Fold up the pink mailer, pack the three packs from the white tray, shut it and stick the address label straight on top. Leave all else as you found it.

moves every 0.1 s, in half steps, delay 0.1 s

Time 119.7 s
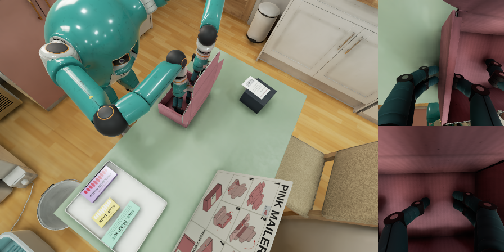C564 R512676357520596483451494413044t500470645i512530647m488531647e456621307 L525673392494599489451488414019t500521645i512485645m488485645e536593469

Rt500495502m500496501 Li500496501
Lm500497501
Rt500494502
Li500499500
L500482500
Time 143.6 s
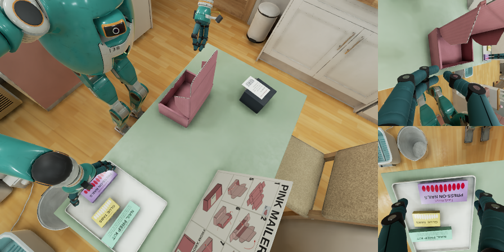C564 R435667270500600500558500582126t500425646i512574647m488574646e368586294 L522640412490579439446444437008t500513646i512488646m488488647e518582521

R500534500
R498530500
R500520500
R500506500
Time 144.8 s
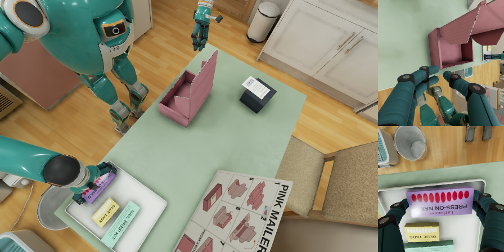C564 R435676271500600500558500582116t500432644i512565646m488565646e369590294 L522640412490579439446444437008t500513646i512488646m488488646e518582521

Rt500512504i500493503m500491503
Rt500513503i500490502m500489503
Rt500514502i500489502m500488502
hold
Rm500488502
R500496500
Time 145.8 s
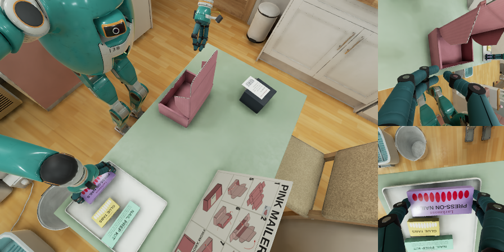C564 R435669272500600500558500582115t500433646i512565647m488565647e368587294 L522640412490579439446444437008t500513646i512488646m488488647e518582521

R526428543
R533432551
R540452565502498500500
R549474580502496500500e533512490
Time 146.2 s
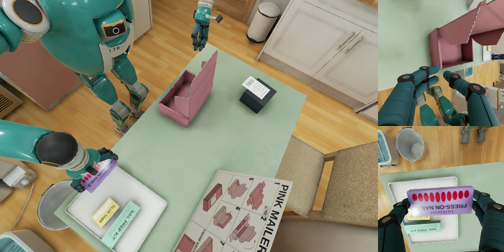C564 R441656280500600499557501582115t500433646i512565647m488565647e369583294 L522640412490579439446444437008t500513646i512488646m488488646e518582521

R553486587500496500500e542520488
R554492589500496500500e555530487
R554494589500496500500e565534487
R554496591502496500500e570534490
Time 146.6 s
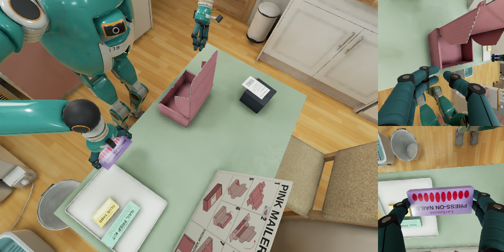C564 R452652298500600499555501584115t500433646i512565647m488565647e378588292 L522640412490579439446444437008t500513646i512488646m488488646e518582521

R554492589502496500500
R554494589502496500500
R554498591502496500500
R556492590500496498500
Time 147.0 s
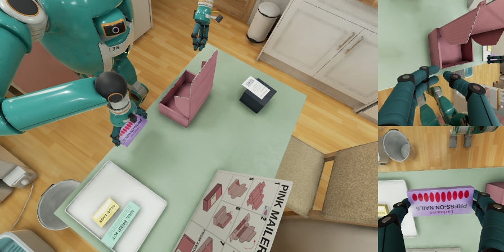C564 R463651318499600500552500585115t500433646i512565647m488565647e394595291 L522640412490579439446444437008t500513646i512488646m488488646e518582520

R556496590
R557498588500498500500
R557500588
R559500588
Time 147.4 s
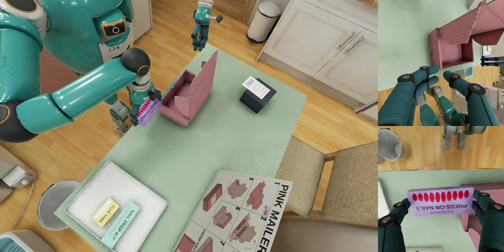C564 R476650337500600500550500586115t500433646i512565647m488565647e416601295 L522640412490579439446444437008t500513646i512488646m488488646e518582520

R559500586
R560500584
R564504575
R567508564
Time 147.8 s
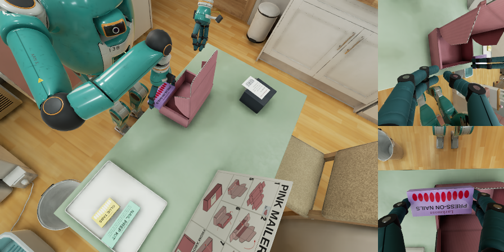C564 R489650356499600500550501586115t500433646i512565647m488565647e436604305 L522640412490579439446445437008t500513646i512488646m488488646e518582520

R569514548
R568520533
R561532513
R552546496
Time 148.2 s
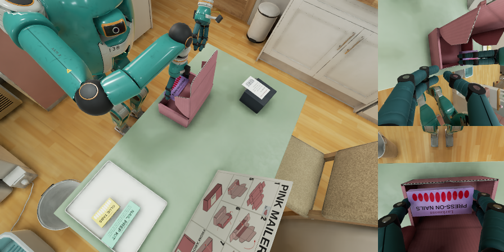C564 R503653367499600500550501586115t500433646i512565647m488565647e450605317 L522640412490579439446445437008t500513646i512488646m488488646e518582520

R535560492
R518566494
R507562496
R502554499
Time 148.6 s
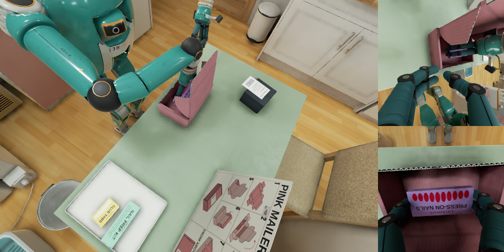C564 R512665366499600500550500586115t500433646i512565647m488565647e453610321 L522640412490579439446444437008t500513646i512488646m488488646e518582520

R500542498
R499532498t500510502i500493501m500491502
R500518500t500503501i500498501m500497501
Rt500499500i500501500m500501500
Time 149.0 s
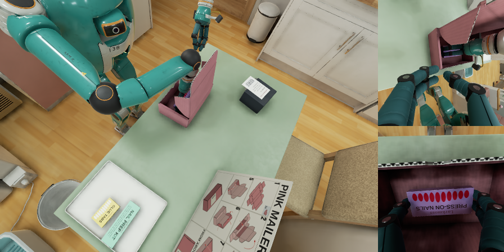C564 R512675366500600500550500586115t500433646i512565647m488565647e452615322 L522640412490579439446444437008t500513646i512488646m488488646e518582521

Rt500498500i500502500m500502500
Rt500497500i500503500m500503500
Rt500496500i500504500m500504500
hold
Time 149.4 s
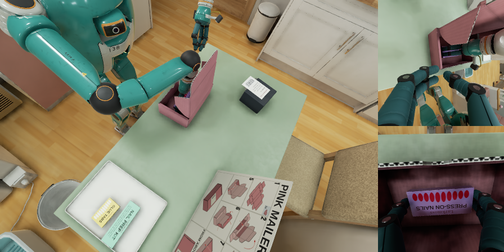C564 R512676366500600500550500586121t500430646i512568647m488568647e452616322 L522640412490579439446444437008t500513646i512488646m488488646e518582521

Ri500502500m500502500
Rt500499500i500501500m500501500
Ri500501500m500501500
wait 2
R496468501
R491436504
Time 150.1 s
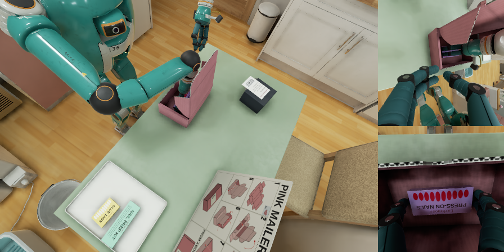C564 R512675366500600500550500586126t500426646i512572647m488572647e452616322 L522640412490579439446444437008t500513646i512488646m488488646e518582521

R484410508
R473404510t500504500i500497500m500496500
R448420502t500512500i500489500m500488500
R421446485e462472452
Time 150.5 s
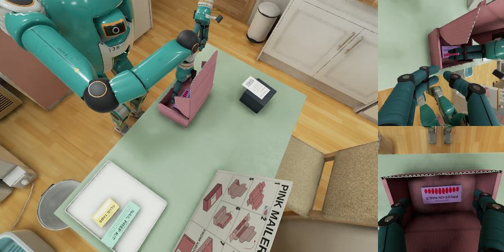C564 R507656368501600500550500586124t500429646i512570647m488570647e452607319 L522640412490579439446444437008t500513646i512488646m488488646e518582521

R411470460t500510499i500490499m500490499
R414484440t500507499i500497499m500497499
R424494422i500497500m500496500
R435500410t500497500m500498500
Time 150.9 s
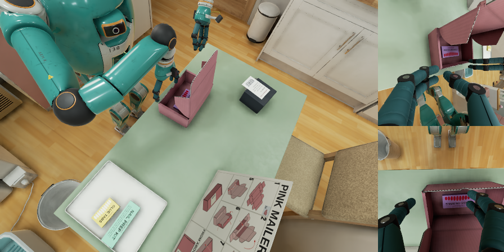C564 R488650358501600500550500587100t500442645i512559647m488558646e440603307 L522640412490579439446444437008t500513646i512488646m488488646e518582521

R443502406t500500502i500494501m500493501
R443500406t500502500i500497500m500498500
R447502405t500505500i500497500m500496500
R452502402500502500500t500502499i500500499m500501499
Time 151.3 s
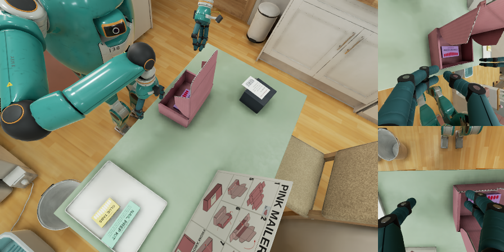C564 R476650338500600500550500586095t500442646i512555647m488554647e418601295 L522640412490579439446444437008t500513646i512488646m488488646e518582521

R459502397500504500500t500503500i500498500m500498500
R464504394500504502500t500499500i500501500m500502500
R466504395498504501500i500501500
R468504395498504500500
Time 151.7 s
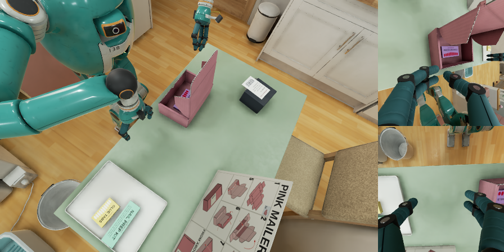C564 R466651313500600500553500585094t500444646i512555647m488554647e395596291 L522640412490579439446444437008t500513646i512488646m488488646e518582521

R466504395500506500500
R465504397
R466502395498504500500
R468502395498504500500
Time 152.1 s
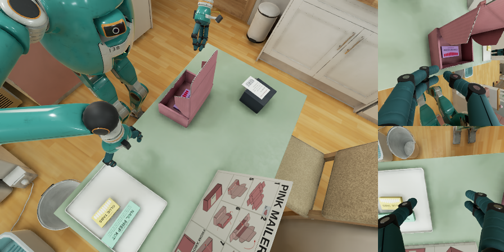C564 R460651293500600501555500584095t500444646i512555647m488555647e386593291 L522640412490579439446444437008t500513646i512488646m488488646e518582521

R465504397500504500500
R465504397500504500500e485486503
R466504395498506500500e498492500
R468502395
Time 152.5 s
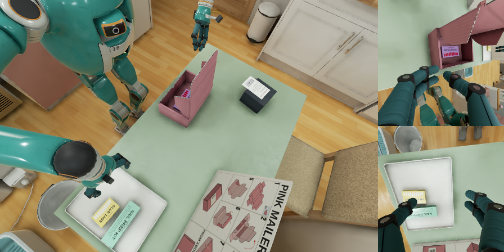C564 R452652270500600501558499582095t500444646i512555647m488555647e381590291 L522640412490579439446444437008t500513646i512488646m488488646e518582521

R467504397498504501500
R468502404498504501500
R480504439
hold
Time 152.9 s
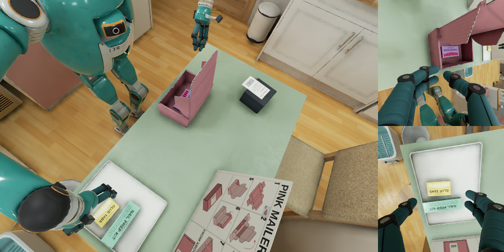C564 R445652249500600501560500580095t500443646i512555647m488555647e384592291 L522640412490579439446444437008t500513646i512488646m488488646e518582521

R500500500
hold
R500506500t500501500
R502534499t500505500i500497500m500497500
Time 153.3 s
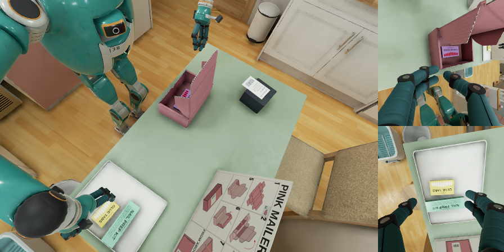C564 R445653248500600500560500580095t500443646i512555647m488555647e384592291 L522640412490579439446444437008t500513646i512488646m488488646e518582521

R502562499t500501500i500501500m500500499
R502574499500498500500t500504500i500498500m500497500
R502568499t500499500i500499500m500501500
R502552499i500499500
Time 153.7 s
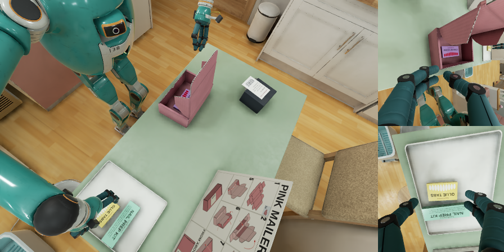C564 R445665247499600500560500580090t500447646i512554647m488553646e385597291 L522640412490579439446444437008t500513646i512488646m488488646e518582521

R500538500m500501500
R500532500
R500530500
R500520500
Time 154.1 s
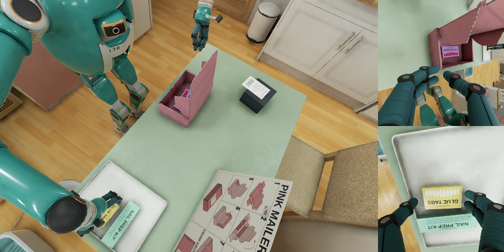C564 R446674247499600500560501580091t500445646i512554647m488554647e387601291 L522640412490579439446444437008t500513646i512488646m488488646e518582521

hold
hold
Rt500504500i500496500m500496500
Rt500512500i500488500m500488500
Rm500488500
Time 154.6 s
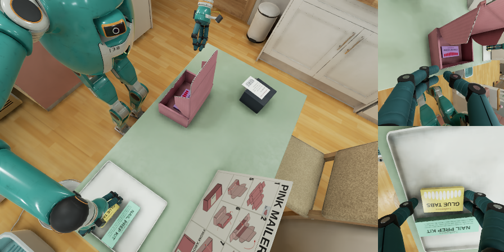C564 R446676247500600500560500580088t500447646i512552647m488552646e387603291 L522640412490579439446444437008t500513646i512488646m488488646e518582521

Ri500488500m500488500
Rt500496500i500499500m500499500
Rt500502500i500496500m500496500
Rt500510500i500494500m500493500
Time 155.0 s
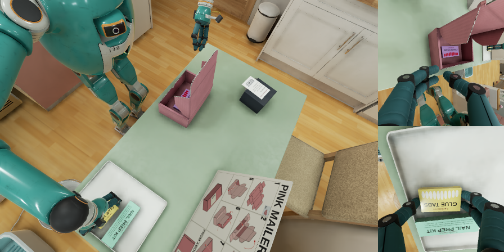C564 R446676247500600500560500580078t500450646i512545647m488545647e387602291 L522640412490579439446444437008t500513646i512488646m488488646e518582521

Rt500513500i500493500m500492500
Rt500515498i500489499m500489499
Ri500488499m500488499
hold
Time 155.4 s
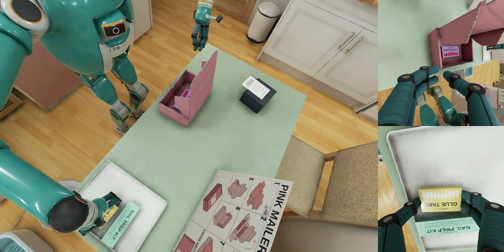C564 R446676247500600500560501580075t500453646i512545647m488545647e387602291 L522640412490579439446444437008t500513646i512488646m488488646e518582521

hold
Rt500514499
R500496500
R500478500
R501456502
R506442518
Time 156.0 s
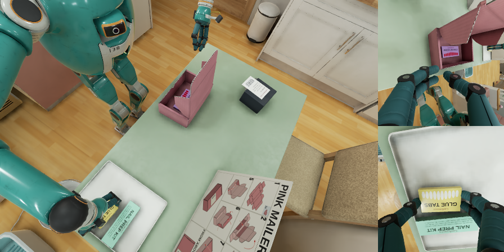C564 R446673247500600500559501580074t500453645i512544646m488544646e386600291 L522640412490579439446444437008t500513646i512488646m488488646e518582521

R512438536500498500500
R518434552
R524436563502498500500
R525450574502496500500
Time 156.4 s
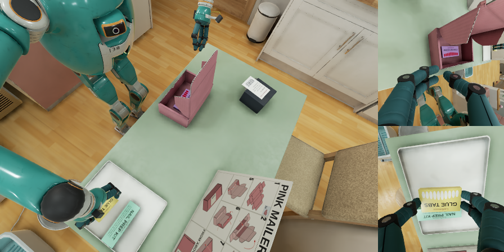C564 R448661254500600499559501581074t500453645i512544646m488544646e383595291 L522640412490579439446444437008t500513646i512488646m488488646e518582521

R527466583
R529482591500496500500
R530492598500496500500
R531496600502496500500
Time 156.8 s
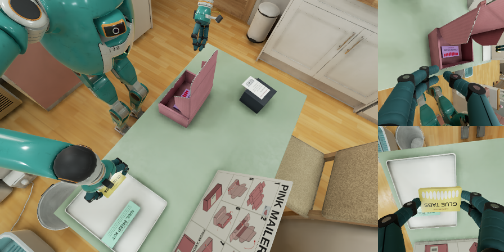C564 R455652275500600499556501583074t500453645i512544646m488544646e382591291 L522640412490579439446444437008t500513646i512488646m488488646e518582521

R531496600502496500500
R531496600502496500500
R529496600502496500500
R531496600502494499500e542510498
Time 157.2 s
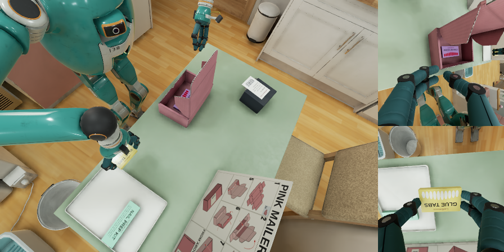C564 R460652294500600499554501584074t500453645i512544646m488544646e386593291 L522640412490579439446444437008t500513646i512488646m488488646e518582521

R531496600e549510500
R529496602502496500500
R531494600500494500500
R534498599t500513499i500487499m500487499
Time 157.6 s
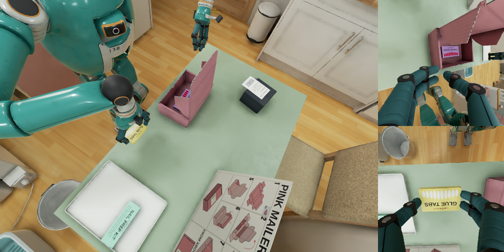C564 R467650316500600500551500586064t500459645i512540646m488540646e397596291 L522640412490579439446444437008t500513646i512488646m488488646e518582521

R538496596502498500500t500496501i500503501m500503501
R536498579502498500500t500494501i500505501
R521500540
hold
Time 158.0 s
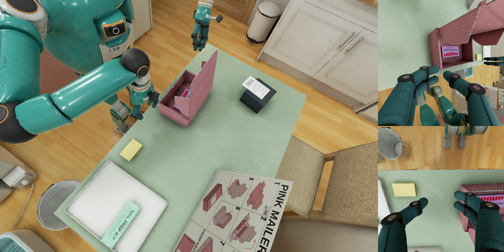C564 R475650336500600500549500587054t500464645i512535647m488535647e414601294 L522640412490579439446444437008t500513646i512488646m488488646e518582521

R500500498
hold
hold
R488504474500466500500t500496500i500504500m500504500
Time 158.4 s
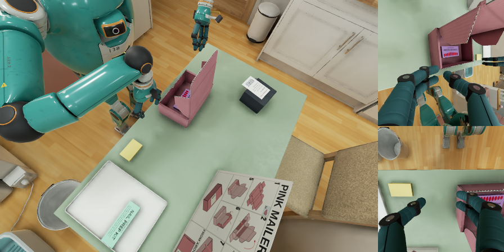C564 R476650337500600500549500587059t500461645i512538647m488538647e415601294 L522640412490579439446444437008t500513646i512488646m488488646e518582521

R473506448500432500500
R468508437500420500500
R470508439500418500500
R471512440500418500500
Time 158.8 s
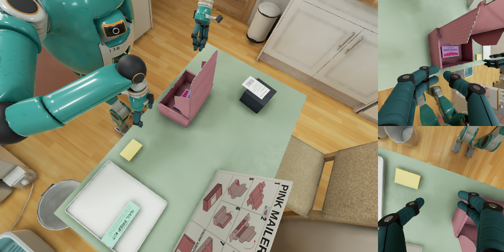C564 R471651328500600500512500599066t500458645i512541647m488541647e407600292 L522640412490579439446444437008t500513646i512488646m488488646e518582521

R471516440498418500500
R470520439498418500500
R470524439498418500500
R470526439500418500500
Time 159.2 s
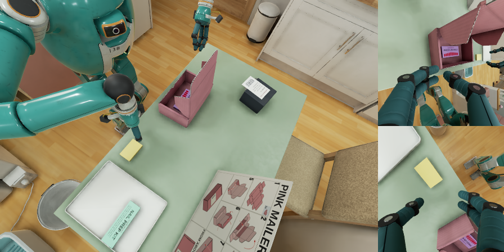C564 R465654315500600500452500588067t500458645i512541647m488541647e395597291 L522640412490579439446444437008t500513646i512488646m488488646e518582521

R472524444500424500500
R482514465498452500500
R495504488498482500500
hold
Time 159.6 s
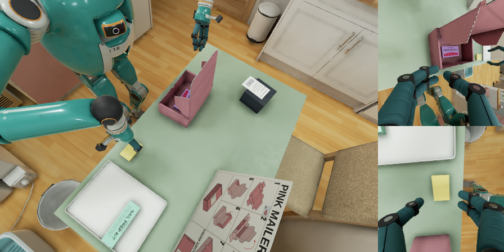C564 R459659304500600500415500553067t500458645i512541647m488541647e386596291 L522640412490579439446444437008t500513646i512488646m488488646e518582521

hold
R497536497500498500500
R493568494500496500500e498520501
R495568495500496500500
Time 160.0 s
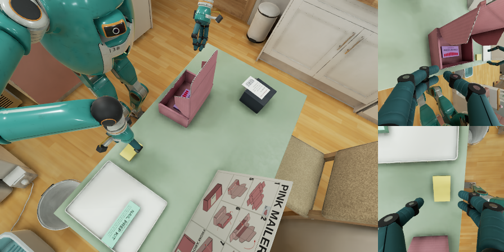C564 R459662304500600500414500552067t500457645i512541647m488541647e386597291 L522640412490579439446444437008t500513646i512488646m488488646e518582521

R499550496
R500544500
R500536500t500504500i500496500m500496500
R500520500t500512500i500488500m500488500
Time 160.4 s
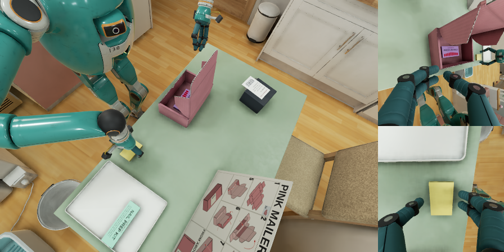C564 R459674303500600500413500550067t500457645i512541647m488541647e386602291 L522640412490579439446444437008t500513646i512488646m488488646e518582521

Rt500512500i500488500m500488500
Rt500512500i500488500m500488500
Rt500504500i500496500m500496500
Rt500504499i500496499m500498499
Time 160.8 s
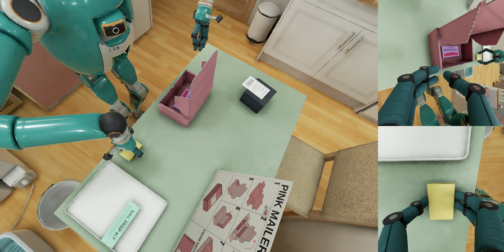C564 R458677303500600500414500550047t500468646i512532647m488532647e387603291 L522640412490579439446444437008t500513646i512488646m488488646e518582521

Rt500509497i500493498m500494498
Rt500513497i500490498m500491498
Rt500512497i500490498
R500498500t500513497i500488498m500489498
R500478500
R501456502
R506442518
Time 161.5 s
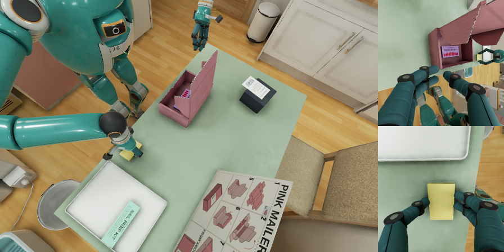C564 R459674303500600500413500550045t500470645i512531646m488531646e386601291 L522640412490579439446444437008t500513646i512488646m488488646e518582521

R512440534
R519438548500498500500
R523440557
R529450567
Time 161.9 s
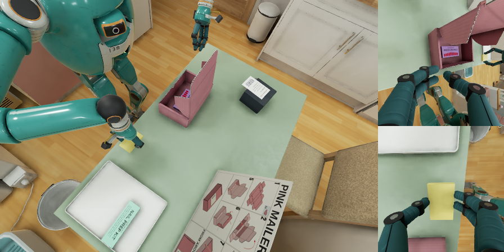C564 R462660311501600500413501550045t500470645i512531646m488531646e391598291 L522640412490579439446444437008t500513646i512488646m488488646e518582521

R534462578501500502500
R537470583
R539474584
R543480587e586506517
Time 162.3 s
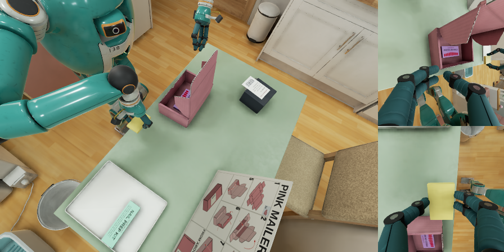C564 R469652328500600500413500550045t500470645i512531646m488531646e407600292 L522640412490579439446444437008t500513646i512488646m488488646e518582521

R545488587
R545494585
R548498584
R550500582
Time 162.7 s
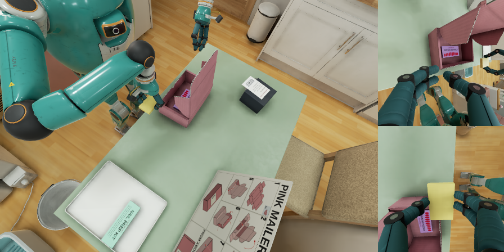C564 R479650347500600500413500549045t500470645i512531646m488531646e427602299 L522640412490579439446444437008t500513646i512488646m488488646e518582521

R555502577
R565506563
R573512547
R576516533
